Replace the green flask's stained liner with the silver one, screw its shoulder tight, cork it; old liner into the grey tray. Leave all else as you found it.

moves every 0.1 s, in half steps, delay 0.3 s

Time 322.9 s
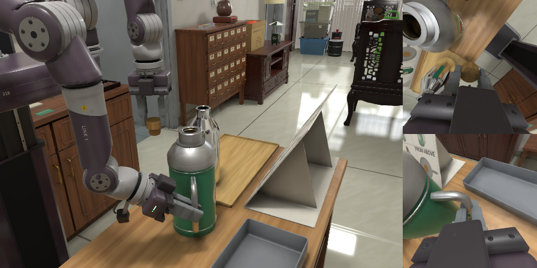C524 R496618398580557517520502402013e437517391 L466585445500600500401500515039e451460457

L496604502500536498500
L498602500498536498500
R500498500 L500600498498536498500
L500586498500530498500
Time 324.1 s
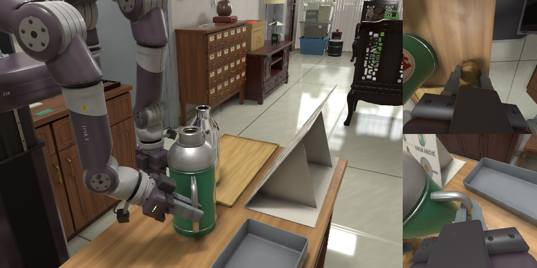C524 R496617398580557517520502402013e437517391 L464634447500600500427500568039e467507444

L500500498
hold
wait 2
L498510504
L498520506
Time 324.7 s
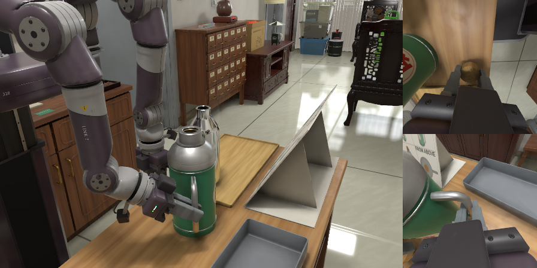C524 R496617398580557518520502402013e437517391 L464634447500600500427500568039e467507444

L498520504
L498514502
L498506500
L498502500502500500528
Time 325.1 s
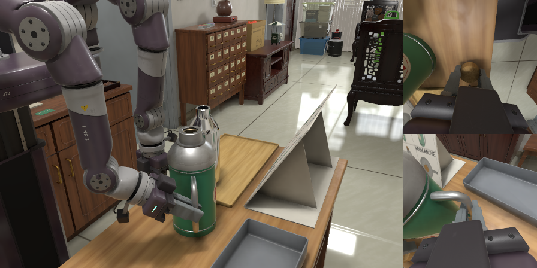C524 R496617398580557518520502402013e437517391 L464637448500600500427500568039e468509445

hold
L498502500
hold
L498494500
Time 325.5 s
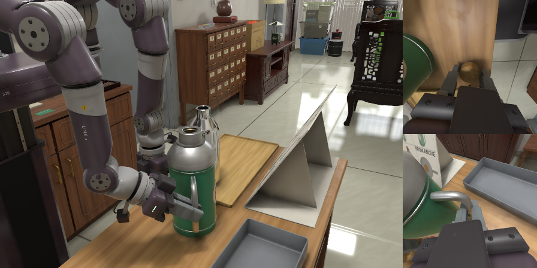C524 R496617398580557517520502402013e437517391 L464638448500600501427500568063e468511444

L498472500
L498448502498504500500
L498424502500516500500
L498408500500528500503
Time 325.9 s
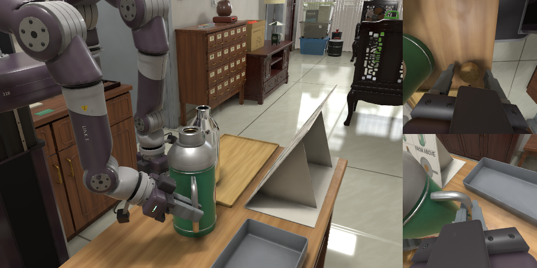C524 R496617398580557518520502402013e437517391 L464638448500600500427500568067e467511444

L498396500500536500500
L498394500502538500500
L500392500502540500500
L502394498500538502500
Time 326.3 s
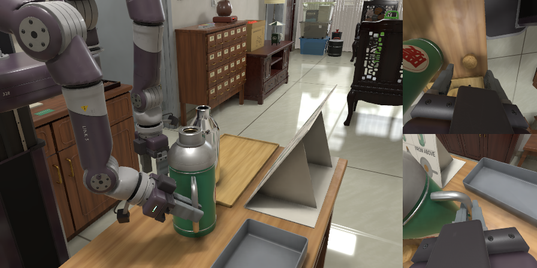C524 R496617398580557517520502402013e437517391 L464620448500600500438500578070e466496446

L509394491500538502500
L517398487502538500504
L528406476502538500500
L541416463502540502500
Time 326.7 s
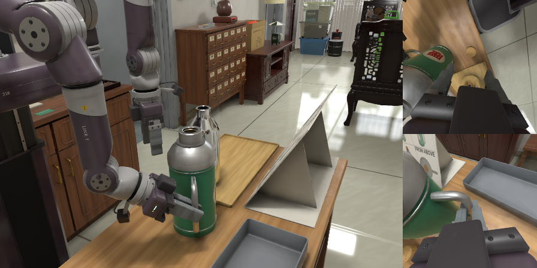C524 R496617398580557517520502402013e437517391 L465597447501600500463501593070e458473452

L556434449500540502500
L566450443500538502500
L571468438500538500500
L569482438500536500503
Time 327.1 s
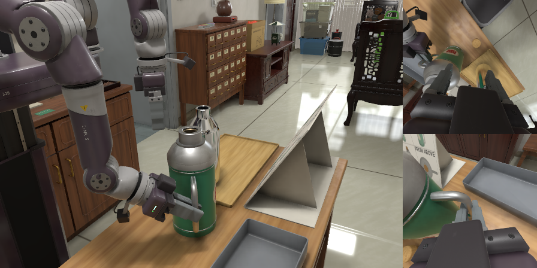C524 R496617398580557517520501402013e437517392 L472578440501600500491500600074e450458458

L556492451500528500500
L537496467500518498500
L517498485498508498500
L504498496
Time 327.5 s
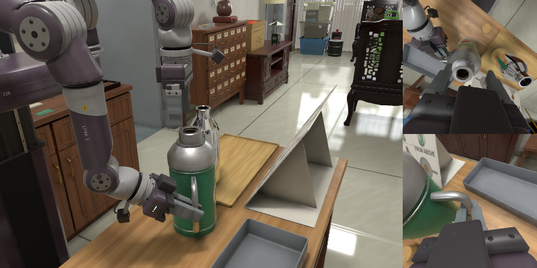C524 R496618398580557517520502402013e437517391 L487573427499600500518500598077e453459455

hold
L498498500500500498500
hold
hold
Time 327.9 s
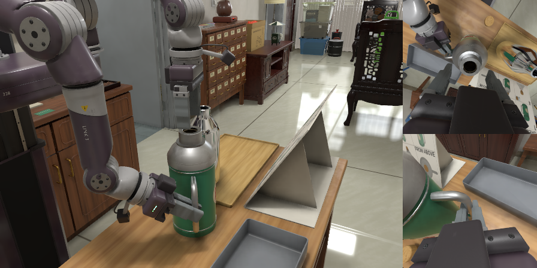C524 R496617398580557517520501402013e437517392 L491573424500600500524500597077e456462453

hold
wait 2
L496500502
hold
hold
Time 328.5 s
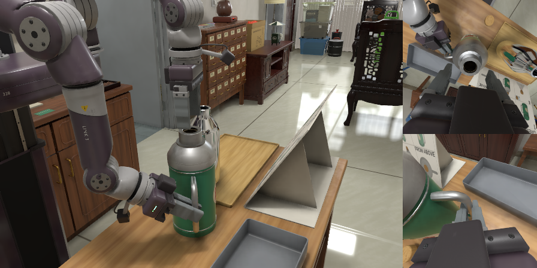C524 R496617398580557517520502402013e437517391 L491573424500600500524500597077e456462452

hold
L500520502
L500540502
L500544500
L500536500
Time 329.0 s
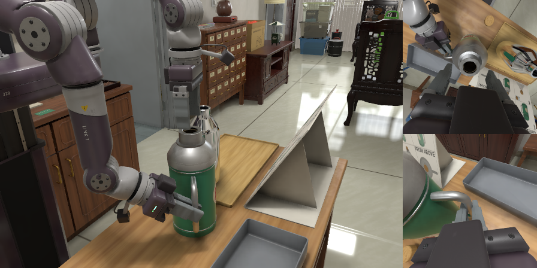C524 R496617398580557517520502402013e437517391 L491573424500600500524500597077e456462452

L498520500
hold
hold
L498498502500500500460
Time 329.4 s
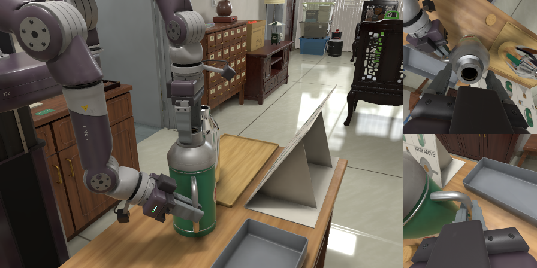C524 R496618398580557517520502402013e437517391 L491581424500600500524500597077e459467450

L498498502500500500460
L498498500500500500460
L496498500500500500490
L498498502500492500490
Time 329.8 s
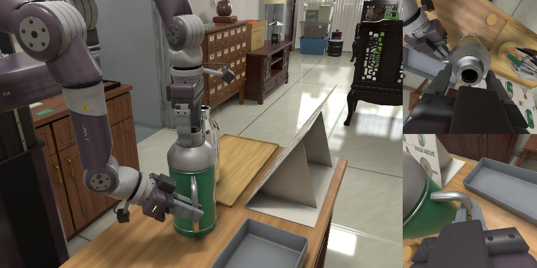C524 R496617398580557517520502402013e437517392 L491582425500600500524500597072e459468450

L498498502500454500490
L498498500500414500500
L498498500500394500500
L498498502498392500500
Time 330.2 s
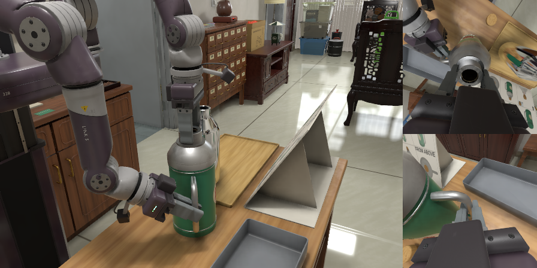C524 R496617398580557517520502402013e437517391 L491582424500600500522500598052e459468450

L498498502498392500500
L500498500500392500500
L500498500500392500500
L500498502498392500500
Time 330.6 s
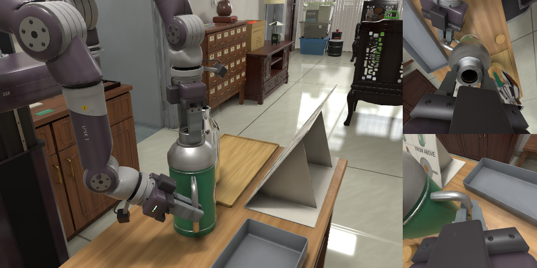C524 R496617398580557517520501402013e437517392 L491582424500600500452500588052e459468450

L498498502498392498500
L498498502500394498500
L500498500500392500500
L500498500500394500500
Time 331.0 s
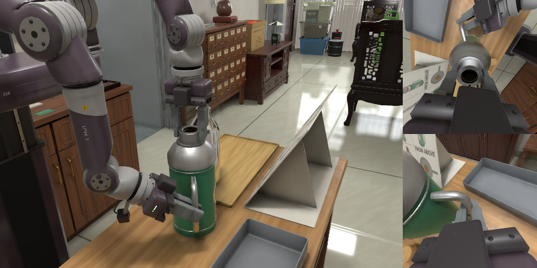C524 R496617398580557517520501402013e437517392 L491582424499600500403499525052e459468450

L498498502500392498500
L498498502500392498500
R498500500496500500500 L498498502500392498500
L500498502500392498500
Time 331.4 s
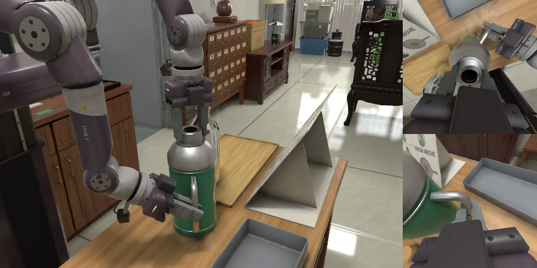C524 R496617398580557517520502402013e437517391 L491582424499600500415499447052e459468450

L500498502500392498500
L498498502500394498500
L498498502500394498500
L498498502500394500500
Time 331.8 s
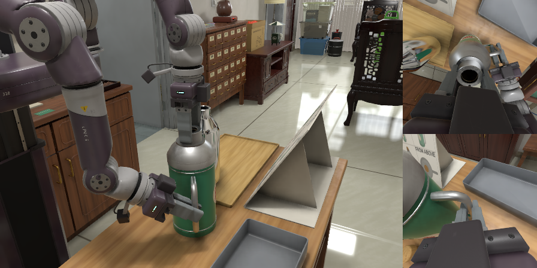C524 R496617398580557517520502402013e437517391 L491582424499600500480499402052e459468450

L498498502500394500500
L498498502502392500500
L498498502500392500500
L498498502500392500500
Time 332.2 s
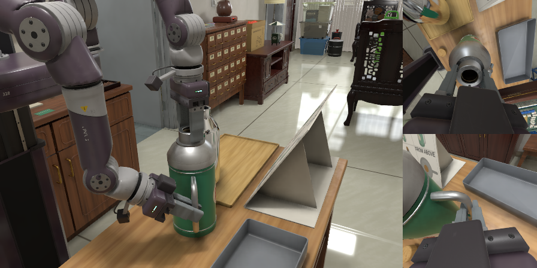C524 R496617398580557517520502402013e437517391 L491582424499600499557500418052e459468450

L498498502500392500500
L498498500500398500500
L498498500500424500500
L498498502500454500500
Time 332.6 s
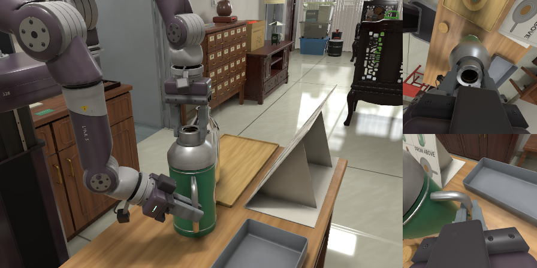C524 R496617398580557517520502402013e437517391 L491582424500600500597500475052e459468450

L498498502500478500500
L498498502500494500514
hold
hold
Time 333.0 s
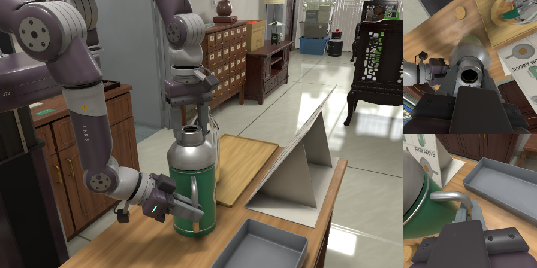C524 R496617398580557517520502402013e437517391 L491582424500600500591500542052e459468450

R498498500 L498498500
L498498500500508500500
L498498500500546500500
L498498500500586498500
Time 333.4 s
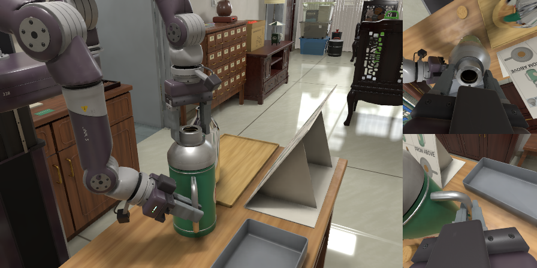C524 R496618398580557517520502402013e437517391 L491582425500600500590500544066e459468450

L498498500500606498500
L498498500502610500500
L498498502502610500500
L498498500500610500500
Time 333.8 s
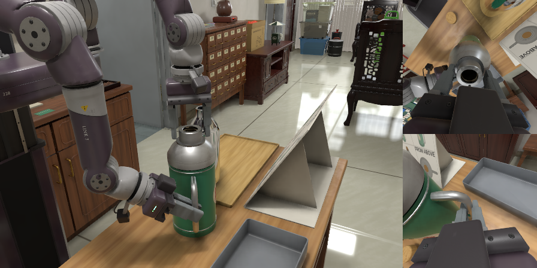C524 R496617398580557517520502402013e437517391 L491582424500600500600500502066e459468450

L498498500500610500500
L498498500500608500500
L498498500500610500500
L498498502500610498500
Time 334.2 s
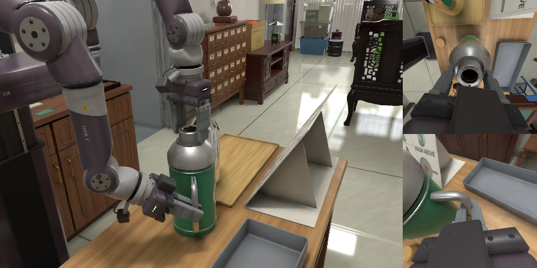C524 R496617398580557517520502402013e437517391 L491582424500600500568500427066e459468450

L498498502500610498500
L498498500502610500500
L498500500502610500500
L498500500500602500500
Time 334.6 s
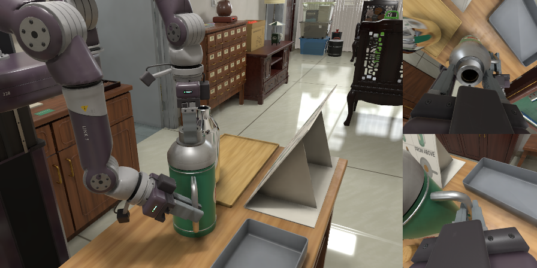C524 R496617398580557517520502402013e437517391 L491582424500600500503500400066e459468450

L498498500500578500500
L498498500500548500500
L498498500500520498500
hold
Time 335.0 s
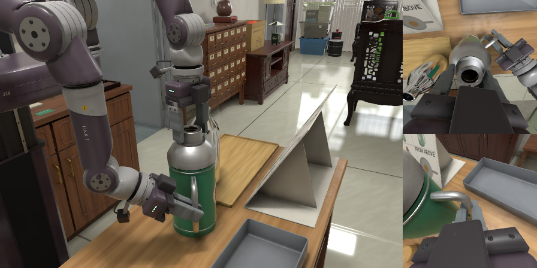C524 R496617398580557517520502402013e437517391 L491582424499600500425500434066e459468450

L496498502500500500500
L496498502500500500460
L498498500500500500460
L498498500500500500460
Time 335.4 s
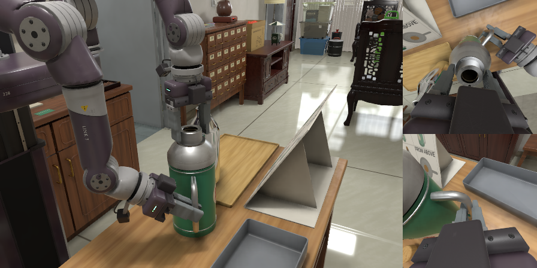C524 R496617398580557517520502402013e437517391 L491582424500600500416500446066e459468450

L498498500500500500490
L498498500500492500490
L498498500500454500490
L498498500500412500500
